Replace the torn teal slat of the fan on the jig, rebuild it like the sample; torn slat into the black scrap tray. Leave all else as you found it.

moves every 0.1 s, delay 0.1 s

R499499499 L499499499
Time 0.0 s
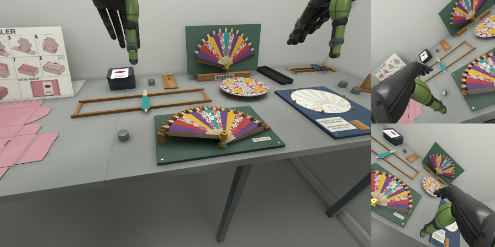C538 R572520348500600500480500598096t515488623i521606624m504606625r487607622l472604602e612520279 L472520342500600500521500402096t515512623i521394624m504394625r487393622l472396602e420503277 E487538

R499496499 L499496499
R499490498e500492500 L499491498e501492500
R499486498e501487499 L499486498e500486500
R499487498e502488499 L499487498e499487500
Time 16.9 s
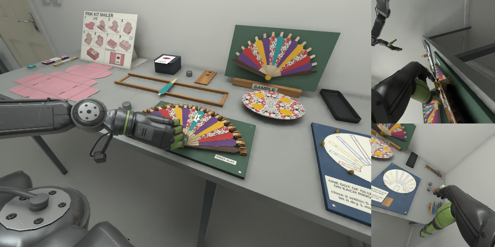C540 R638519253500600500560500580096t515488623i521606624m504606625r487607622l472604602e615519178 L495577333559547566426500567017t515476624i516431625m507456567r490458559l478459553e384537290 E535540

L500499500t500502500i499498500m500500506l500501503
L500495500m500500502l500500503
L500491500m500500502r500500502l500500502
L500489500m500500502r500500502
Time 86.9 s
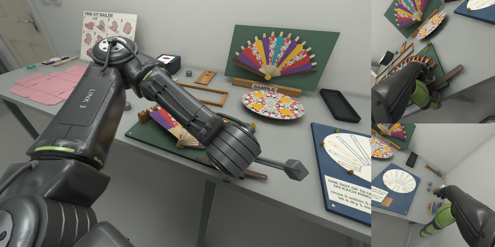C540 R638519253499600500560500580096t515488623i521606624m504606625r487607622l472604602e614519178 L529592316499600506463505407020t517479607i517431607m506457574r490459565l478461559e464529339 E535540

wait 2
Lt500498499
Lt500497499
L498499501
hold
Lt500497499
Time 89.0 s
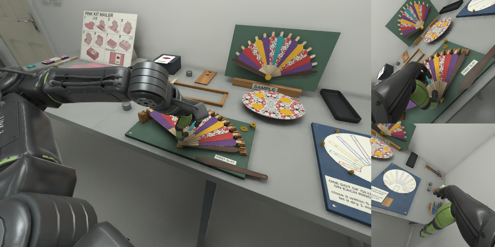C540 R638519253499600500560500580096t515488623i521606624m504606625r487607622l472604602e615519177 L499579340503600504433505426021t517478606i517428607m506457574r490459566l478461559e403545321 E535540

L464499528500512499500
L472500521500510500500
L482500513500507500500
L492499506
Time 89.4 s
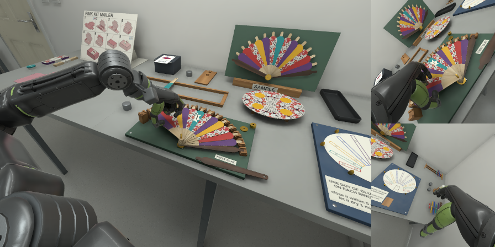C540 R638519253500600500560500580096t515488623i521606624m504606625r487607622l472604602e615519178 L485579351504600503421505438021t517478606i517428607m506457574r490459566l478461559e394551311 E535540

L497499502501501501500
hold
hold
hold
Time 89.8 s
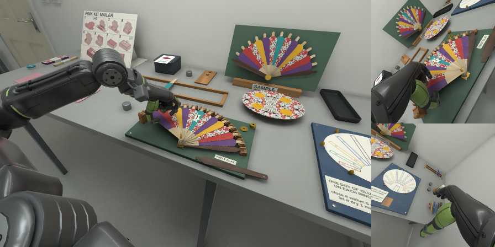C540 R638519253500600500560500580096t515488623i521606624m504606625r487607622l472604602e615519178 L483579352504600503420505440021t517478606i517428607m506457574r490459566l478461559e394552311 E535540

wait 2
L501500499
hold
L501499500
L501499500
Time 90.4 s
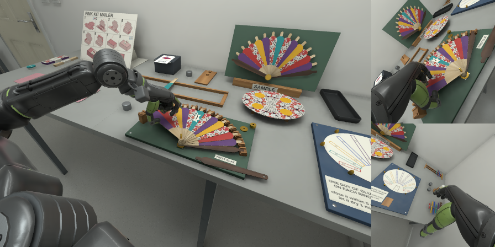C540 R638519253500600500560500580096t515488623i521606624m504606625r487607622l472604602e615519178 L484579352504600503420505440021t517478606i517428607m506457574r490459566l478461559e394551311 E535540

hold
L500501500
L500506500
L500511500500499499500
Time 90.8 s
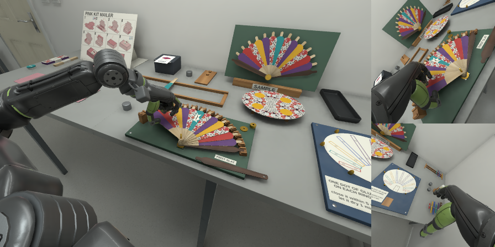C540 R638519253500600500560500580096t515488623i521606624m504606625r487607622l472604602e615519178 L484580352504600503420505440021t517478606i517428607m506457574r490459566l478461559e394551311 E535540

L500511500
L500508500
hold
L500501499
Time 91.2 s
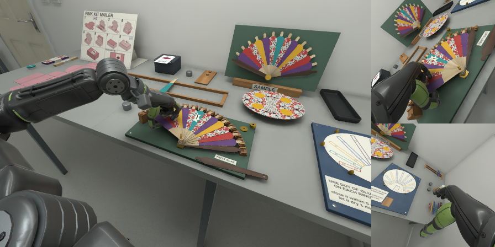C540 R638519253500600500560500580096t515488623i521606624m504606625r487607622l472604602e615519178 L484584352505600503421506439021t517478606i517428607m506457574r490459566l478461559e393552310 E535540

Lt501496500i501505500
hold
L500499500
Lt500497500i500505500
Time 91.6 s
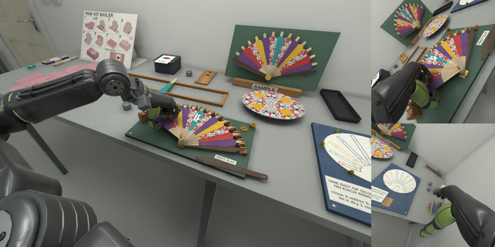C540 R638519253500600500560500580096t515488623i521606624m504606625r487607622l472604602e615519178 L484584352505600503421506439015t517475606i518432607m506457574r490459566l478461559e393552310 E535540

hold
Li500505500
Lt500498500i500505500
Lt500497500
Lt500500499i500501500
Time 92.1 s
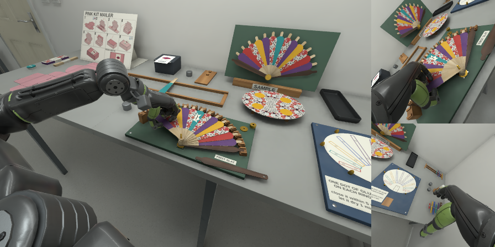C540 R638519253500600500560500580096t515488623i521606624m504606625r487607622l472604602e615519178 L484584352505600503421506439011t517473606i518437608m506457574r490459566l478461559e393552310 E535540

Lt500500499i500501499m500500498r500500498l501500499
Lm500500497r500500497l501500498
Lt500498500i500503499m500500497
Lm500500497r500500497l500500498
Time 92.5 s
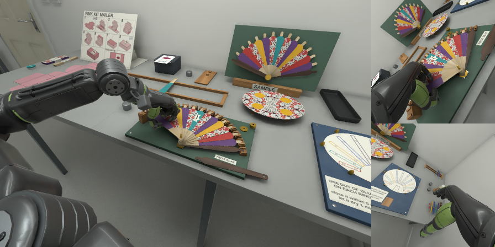C540 R638519253500600500560500580096t515488623i521606624m504606625r487607622l472604602e615519178 L484584352505600503421506439011t517473606i518437608m506456572r490459565l479461558e393552310 E535540

Ll500499498
hold
hold
L500497500500501500500
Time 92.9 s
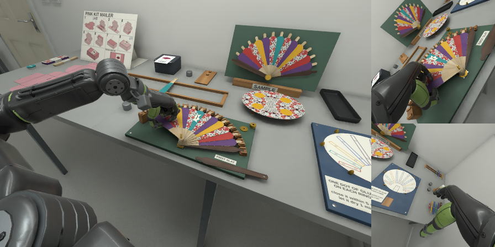C540 R638519253500600500560500580096t515488623i521606624m504606625r487607622l472604602e615519178 L484584352505600503421506439010t517472607i518437608m506456570r491459562l479460556e393552310 E535540

L500494500500502500500
L501489500500502500500
L501484500500503500500
L501481499
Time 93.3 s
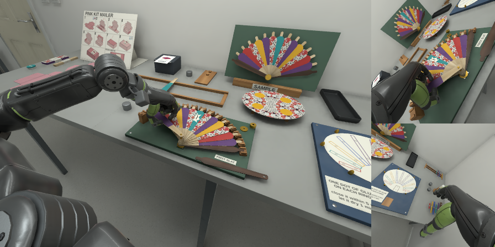C540 R638519253500600500560500580096t515488623i521606624m504606625r487607622l472604602e615519178 L484579352505600503419506442010t517472607i518437608m506456569r491459562l479460556e394552311 E535540

L500482499
L500489500
hold
hold
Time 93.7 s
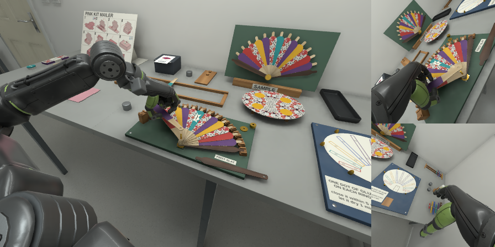C540 R638519253500600500560500580096t515488623i521606624m504606625r487607622l472604602e615519178 L484575352505600503418506443010t517472607i518437608m506456569r491459562l479460556e394551312 E535540

hold
L491500498500493501500
L481502496500485501500
L471505494500478501500e487514479
L466509493501475501500e485518476
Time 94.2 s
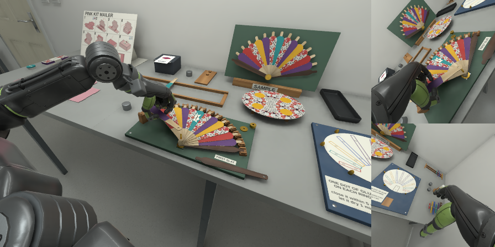C540 R638519253500600500560500580096t515488623i521606624m504606625r487607622l472604602e615519177 L478576351503600504428505431010t517472607i518437608m506456569r491459562l479460556e391554307 E535540

L473519494501480501500
L484529496500488501500
L493528498
L498521500500499500500
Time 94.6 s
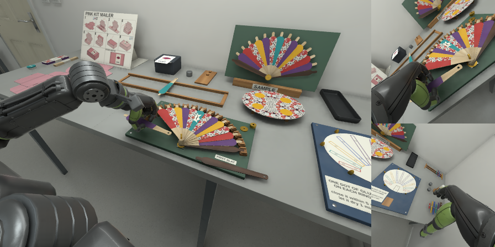C540 R638519253500600500560500580096t515488623i521606624m504606625r487607622l472604602e615519178 L468585349501600505448505415010t517472607i518437608m506456569r491459562l479460556e386559298 E535540

L501516500
L501512500i501503499
L500506500t500499500i500501500
Lt500501500i500499500
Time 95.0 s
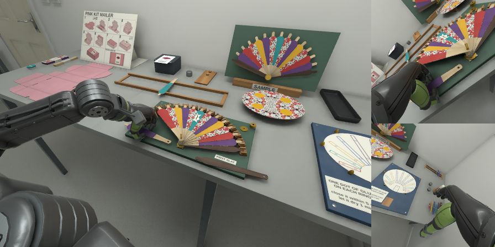C540 R638519253500600500560500580096t515488623i521606624m504606625r487607622l472604602e615519178 L468592349501600505448505415010t517472607i518437609m506456569r491459562l479460556e385559297 E535540

Lt499504500i499497500
Lt499506501i499494499
Lt499506500i499492499m500500502r500500502l500500502
Lt500504500m500500503l500501502
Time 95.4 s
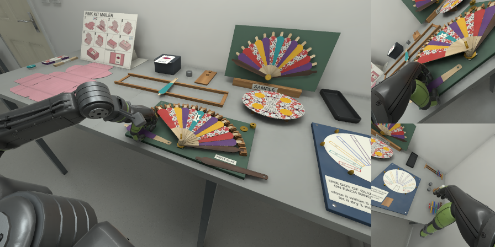C540 R638519253500600500560500580096t515488623i521606624m504606625r487607622l472604602e615519178 L468592349501600505448505415016t517476607i517433608m506456569r491459562l479460556e385559296 E535540

Lm500500504l500501503
Lr500500502l500500502
Ll500500502
Lr499500502
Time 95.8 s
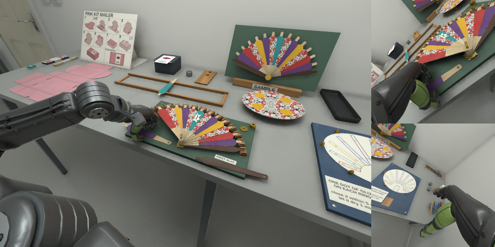C540 R638519253500600500560500580096t515488623i521606624m504606625r487607622l472604602e615519178 L468592349501600505448505415021t517479607i517428608m506457574r490459565l479461559e385559297 E535540

Lm500500501
Lr500500501
L500498500
L500490500
L502480501500501500500
L508471503500506500500t500499500
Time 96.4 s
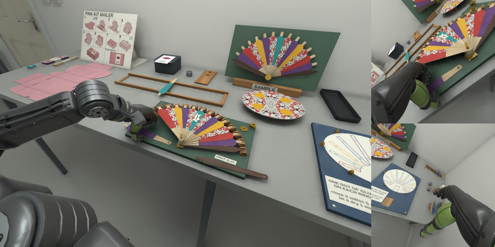C540 R638519253500600500560500580096t515488623i521606624m504606625r487607622l472604602e615519178 L468590349502600505448505415021t517479607i517428608m506457574r490460566l478461560e386559297 E535540

L517469505500514500500
L529479509499524500500
L538492512499531500500
L534500510499528499500
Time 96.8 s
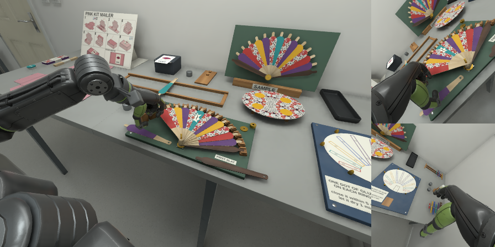C540 R638519253500600500560500580096t515488623i521606624m504606625r487607622l472604602e615519178 L478579351503600504427505432021t517478607i517428608m506457574r490459566l478461560e392553309 E535540

L525501507500521499500
L513500504500512499500
L505500501500505499500
hold
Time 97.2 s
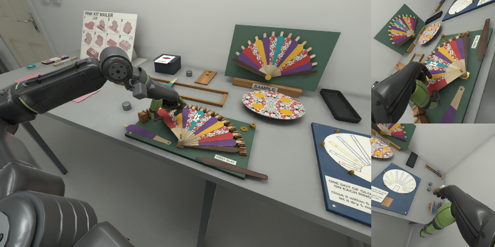C540 R638519253500600500560500580096t515488623i521606624m504606625r487607622l472604602e615519177 L487579354504600502411505454021t517478607i517428608m506457574r490459566l478461560e396550314 E535540

hold
L500500500500500500500
hold
hold
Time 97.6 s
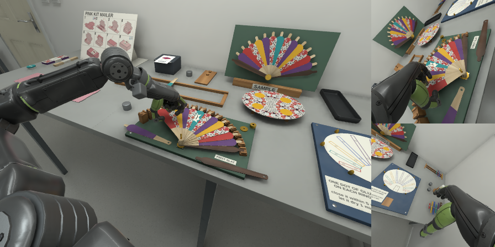C540 R638519253500600500560500580096t515488623i521606624m504606625r487607622l472604602e615519177 L487579354505600502411505455021t517478607i517428608m506457574r490459566l478461560e396550314 E535540

hold
L499505499
L499511499
L499512500
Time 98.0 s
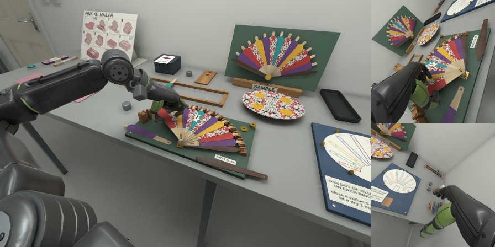C540 R638519253500600500560500580096t515488623i521606624m504606625r487607622l472604602e615519178 L487582354505600502411505455021t517478607i517428608m506457574r490459566l478461560e396551313 E535540

L500509500
hold
hold
Lt500495500i500505500
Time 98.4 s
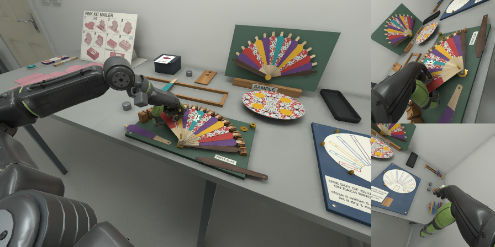C540 R638519253500600500560500580096t515488623i521606624m504606625r487607622l472604602e615519178 L487584354505600502411505455021t517478607i517428608m506457574r490459566l478461560e395551313 E535540

hold
hold
Li501505500
Li501505500
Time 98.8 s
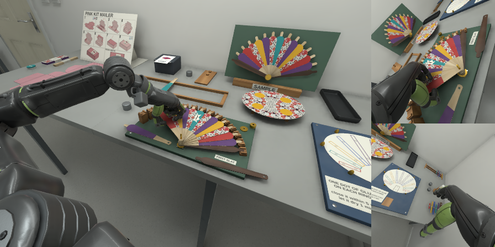C540 R638519253500600500560500580096t515488623i521606624m504606625r487607622l472604602e615519178 L487584354505600502411505455013t517473607i517433608m506457574r490459566l478461560e395551313 E535540

Lt501499500i501505500
Lt500497500i500505500
Li499500500
Lt500499499i500502499m500500499r500500499l500500499
Lm500500497r500500498l500500498
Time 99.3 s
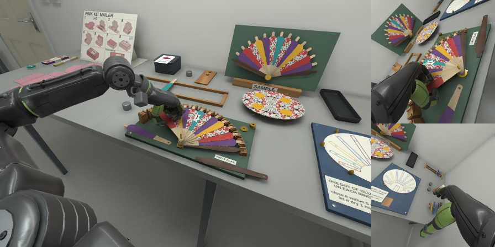C540 R638519253500600500560500580096t515488623i521606624m504606625r487607622l472604602e615519178 L487584354505600502411505455010t517472607i518437608m506457574r490459566l478461560e395551313 E535540

Lt501499499i501504499r500500497
L500500500t500498499m500500497l501500498
hold
Lm500500498r500499498l501499498
hold
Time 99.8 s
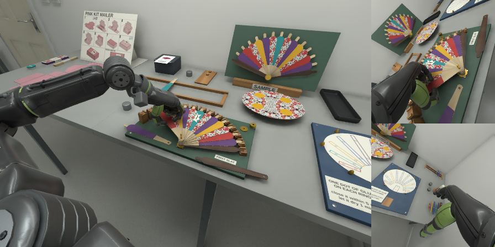C540 R638519253500600500560500580096t515488623i521606624m504606625r487607622l472604602e615519178 L487584354505600502411505455010t517472607i518437608m507456570r490459562l479460556e395551313 E535540

hold
L500498500500501500500
L500495500500502500500
L500491499500503500500
L501487499500503500500
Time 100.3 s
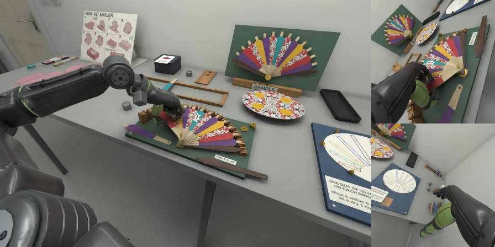C540 R638519253500600500560500580096t515488623i521606624m504606625r487607622l472604602e615519177 L487583354505600502410505457010t517471607i518437609m507456570r491459561l479460556e396551313 E535540

L501486499
L500487499
L500487500
L500487500
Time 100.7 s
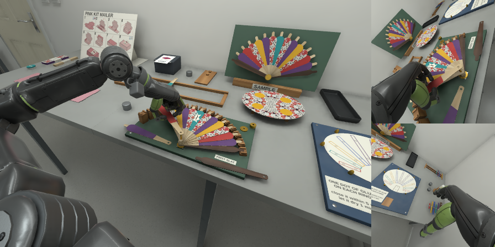C540 R638519253500600500560500580096t515488623i521606624m504606625r487607622l472604602e615519178 L487578354505600502409505459010t518471607i518437609m507457570r491459561l479460556e396550314 E535540

L500492500
hold
hold
L507500496500510501500
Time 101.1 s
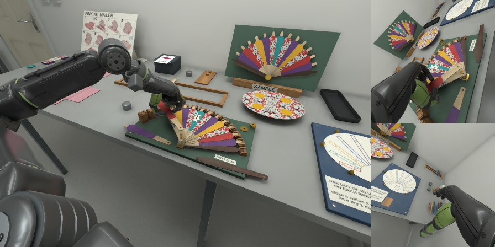C540 R638519253500600500560500580096t515488623i521606624m504606625r487607622l472604602e615519178 L487575354505600502409505459010t518471607i518437609m507456570r491459561l479460556e397549315 E535540

L515500492500521501500
L523500488500531501500e517488516
L529500485500538501500
L532499484501543500500
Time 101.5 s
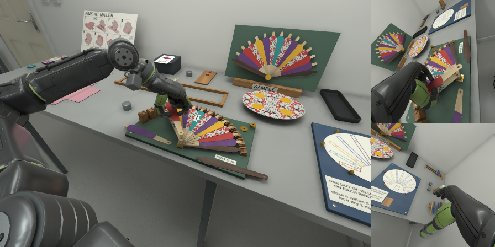C540 R638519253500600500560500580096t515488623i521606624m504606625r487607622l472604602e615519177 L495575349504600501400504493010t518471607i518437609m507457570r491459561l479460556e405545322 E535540

L532501482500545500500
L532501482500546500500
L533501482500546500500e554488528
L533500482500546499500e558488524
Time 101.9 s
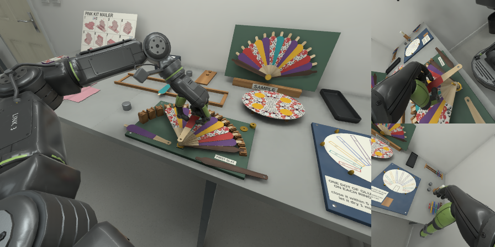C540 R638519253500600500560500580096t515488623i521606624m504606625r487607622l472604602e615519177 L509576341503600498419503558010t518471607i518437609m507457570r491459561l479460556e425539334 E535540

L532500481500546499500
L532500481500546498500
L532502482499545498500e568499510
L530508483499543498500e565501504
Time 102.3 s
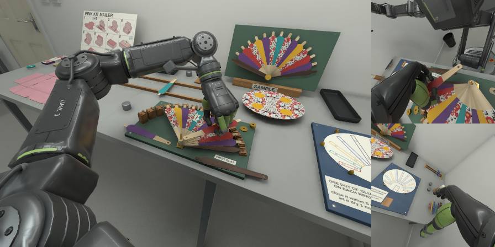C540 R638519253500600500560500580096t515488623i521606624m504606625r487607622l472604602e615519177 L523576333503600496475505597010t518471607i518437609m507457570r491459561l479460556e453538341 E535540

L526515484500538498500e556504499
L515521490501523499500
L504522497501508500500
L498519501
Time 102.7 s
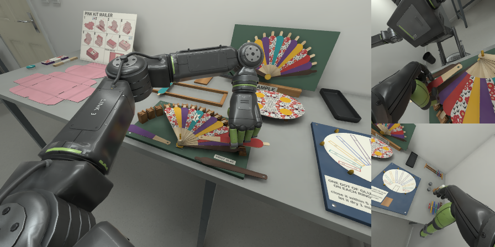C540 R638519253499600500560501580096t515488623i521606624m504606625r487607622l472604602e614519178 L532583328501600495520505598010t518471607i518437609m507457570r491459561l479460556e468541340 E535540

L498514500t499500500i500503498
L499506500t499500500i500501499
Lt500501500i500499500
Lt500503499i500496500
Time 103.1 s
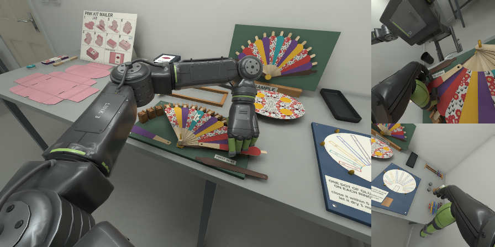C540 R638519253500600500560500580096t515488623i521606624m504606625r487607622l472604602e614519177 L532588328502600495520505598010t517472607i518437608m507457570r491459561l479460556e468543340 E535540

Lt500506501i500494500
Lt500506500i499492499m500500502r500500502l500500502
Lm500500503r500501503l500501502
Lm500500504l500501503
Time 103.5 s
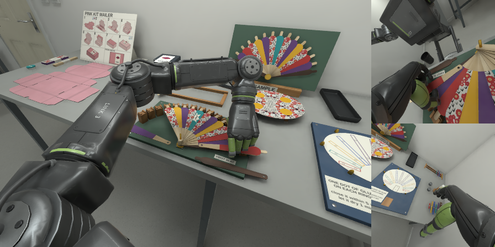C540 R638519253499600500560500580096t515488623i521606624m504606625r487607622l472604602e614519177 L532588328502600495520505598019t517478607i517430608m507457570r491459562l479460557e468543341 E535540

Lr499500502
Lr499500502
Ll500500501
hold
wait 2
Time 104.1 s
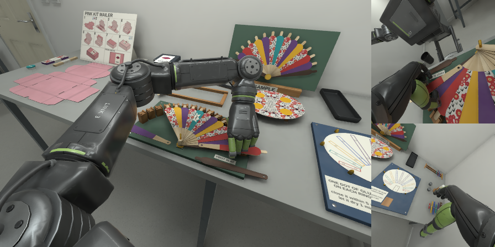C540 R638519253499600500560500580096t515488623i521606624m504606625r487607622l472604602e614519177 L532588328502600495520505598021t517478607i517428608m507457574r490460566l479461559e468543341 E535540

hold
L498500500
hold
L498499500
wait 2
L498489499
L497479500500498500500
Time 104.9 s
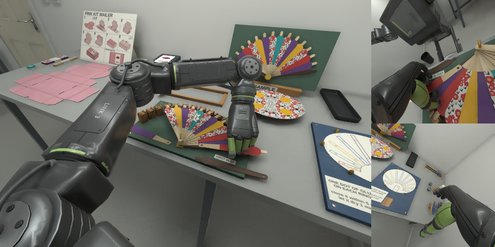C540 R638519253499600500560500580096t515488623i521606624m504606625r487607622l472604602e614519177 L532588328502600495520505598021t517478607i517428608m507457574r490460566l479461559e468543341 E535540

L489475506500487500500e481487500
L480478512500474501500
L472486516500464501500
L469495518500459501500
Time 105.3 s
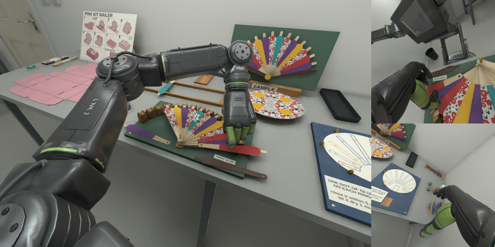C540 R638519253499600500560501580096t515488623i521606624m504606625r487607622l472604602e614519178 L527579331502600495500505600021t517478607i517428608m507457574r490460566l479461559e459538341 E535540

L468499519500457501500e437501490
L469501519500456501500e439501485
L469501519500456500500e441503480
L468501519500457500500
